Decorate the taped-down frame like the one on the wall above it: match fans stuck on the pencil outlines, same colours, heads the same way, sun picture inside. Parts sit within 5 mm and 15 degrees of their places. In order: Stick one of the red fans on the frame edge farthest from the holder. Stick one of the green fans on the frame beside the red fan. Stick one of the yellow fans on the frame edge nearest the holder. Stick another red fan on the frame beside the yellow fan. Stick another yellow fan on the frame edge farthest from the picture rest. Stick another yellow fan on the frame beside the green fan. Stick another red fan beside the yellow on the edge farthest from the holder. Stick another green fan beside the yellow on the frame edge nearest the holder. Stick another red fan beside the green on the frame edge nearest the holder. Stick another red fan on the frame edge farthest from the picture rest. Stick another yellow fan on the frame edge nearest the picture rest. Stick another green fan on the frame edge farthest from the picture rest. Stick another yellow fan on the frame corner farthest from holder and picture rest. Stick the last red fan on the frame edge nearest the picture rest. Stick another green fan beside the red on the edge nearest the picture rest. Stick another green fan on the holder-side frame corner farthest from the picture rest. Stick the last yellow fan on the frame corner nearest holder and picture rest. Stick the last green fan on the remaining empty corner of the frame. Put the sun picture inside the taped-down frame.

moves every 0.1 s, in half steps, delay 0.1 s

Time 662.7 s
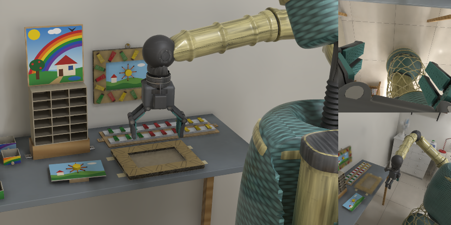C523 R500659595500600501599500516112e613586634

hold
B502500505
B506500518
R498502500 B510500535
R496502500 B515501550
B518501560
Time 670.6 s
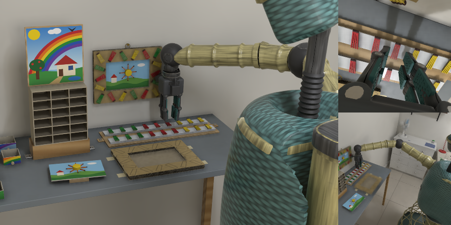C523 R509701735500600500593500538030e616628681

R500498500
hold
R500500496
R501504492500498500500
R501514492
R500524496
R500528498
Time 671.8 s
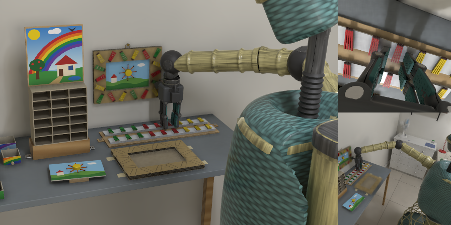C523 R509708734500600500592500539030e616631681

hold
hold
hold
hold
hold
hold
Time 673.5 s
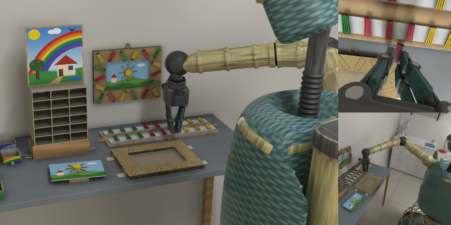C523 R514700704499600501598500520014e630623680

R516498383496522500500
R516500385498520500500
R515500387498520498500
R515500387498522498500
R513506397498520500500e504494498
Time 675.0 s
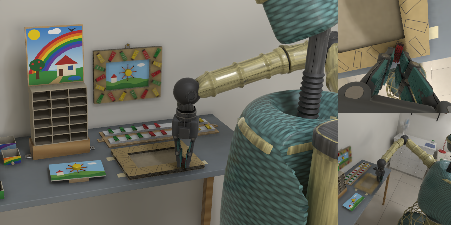C523 R521707654500600500599500487014e636618679

R500508498
hold
R500504500
hold
R500500500
hold
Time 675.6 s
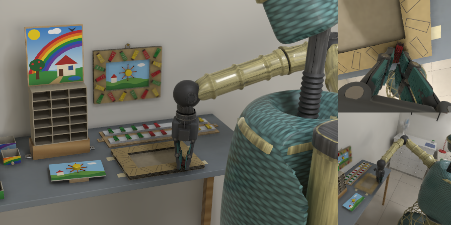C523 R521708654500600500599500487014e635619679

hold
hold
R500500500500500500510
R500500500500500500508
R500502500
hold
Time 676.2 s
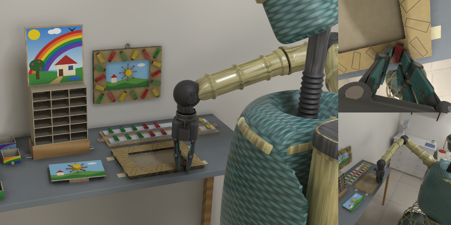C523 R521708654500600500599500487022e636619679

R498498498
R498480498
R498460500500500500508
R491460513500498500500
R482476531500494500500
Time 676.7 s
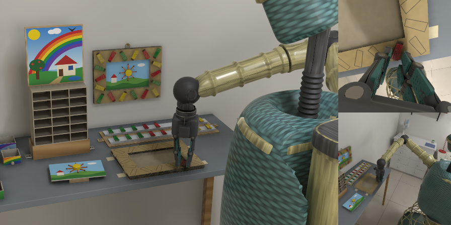C523 R521705654500600500599500487022e636617678

R464490556500488498500
R449494579500482500500
R440498590500480500500
R440500594502480500500e449522507
R440500596502478500500
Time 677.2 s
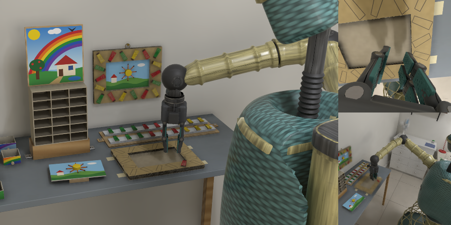C523 R512700668500600499600500498030e628617679

R440500596502478502500
R438500596502480502500
R438500596502480502500
R438502596502480502500
R440502596504480500500
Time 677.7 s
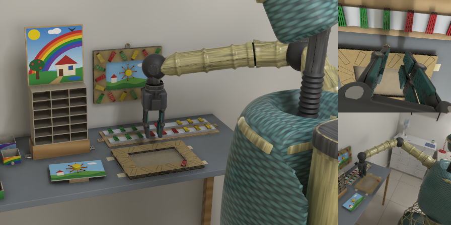C523 R494700697500600499598500520030e611622679

R444504589504480500500
R449510577502480502500
R462514556502486502500
R478514535504492500500
R489508517504496500500
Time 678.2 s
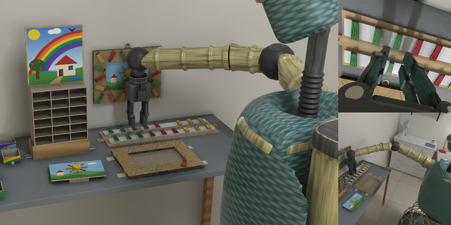C523 R480702719500600498593500536030e592629677

hold
hold
hold
hold
R500500500
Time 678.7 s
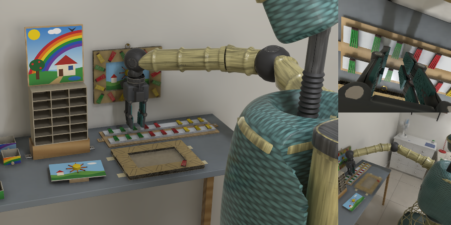C523 R478703721500600500593500538030e589630677

R502500500
hold
R500500500
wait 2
R500512500500498500500
R500522500
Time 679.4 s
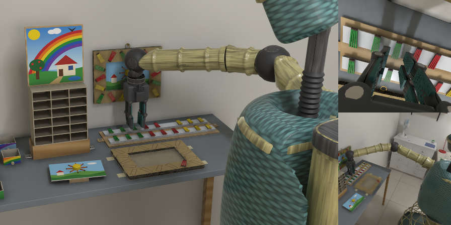C523 R478703721500600500593500538030e590630677

R500524500
R500516500
hold
hold
R500500500500500500479
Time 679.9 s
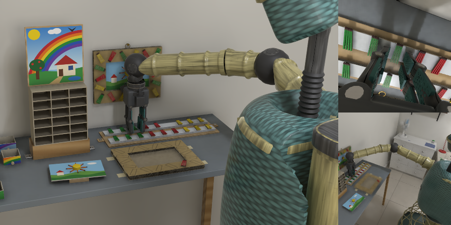C523 R478708722500600500592500539030e589633677

hold
hold
R500498498
hold
hold
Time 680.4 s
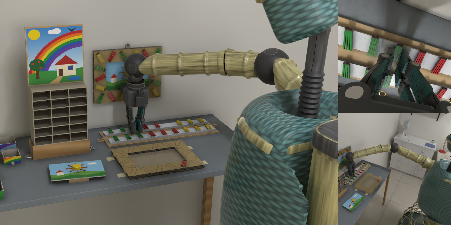C523 R478708721500600500592500539014e589633677

hold
R500478500
R500460498500502500500
R507462484500518500500
R514480467500538500500
R521490449500560500500e532440498
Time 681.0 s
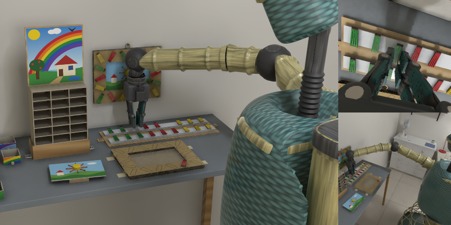C523 R479702720500600500594500533014e591629677

R528492432500576500500e527390484
R531490424498584500500e516370471
R535494422498586500500e514390471
R537498424498588500500e522420477
R537498426498586500500e523436479
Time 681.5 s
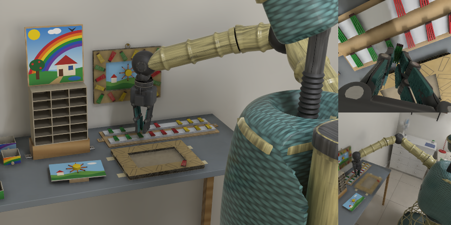C523 R487700702500600501593501464014e598603672

R535498424498586498500
R533498420498588498500
R533498420498588500500
R535498422498588500500
R535498420498588500500e497430460
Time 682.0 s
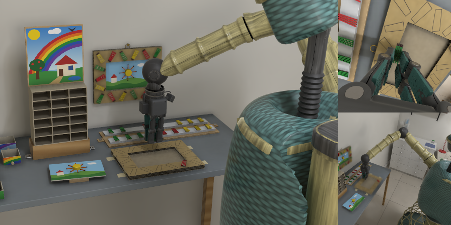C523 R497700681500600501537501407014e603586666

R533500420498588500500e489426453
R531504424498592498500e481430449
R528510434498586498500e477444452
R521514453500566498500e486468473
R514514473500540500500e493488490
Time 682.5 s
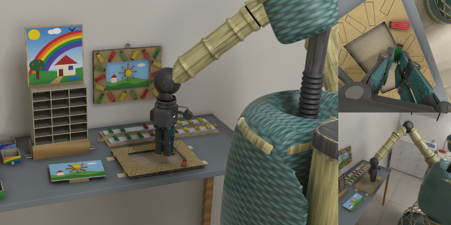C523 R507702661500600500455500411014e599568653

R507510488498518500500
hold
hold
hold
R500512498
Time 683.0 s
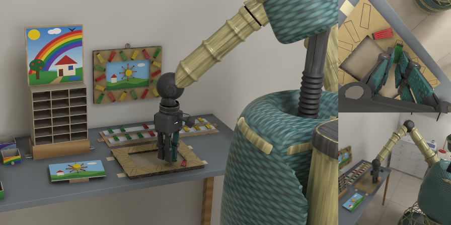C523 R509704657500600500439500420014e599566652

R502524496
R502526496
R500516500
R500508500
hold
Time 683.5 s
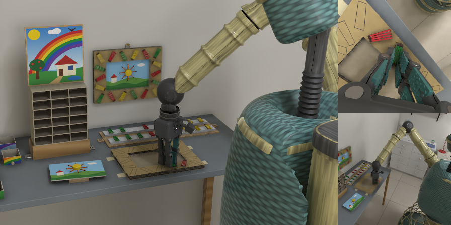C523 R509708657500600500440500420014e596568653

hold
R500502500500500500510
R500502500500500500508
R500500500
hold
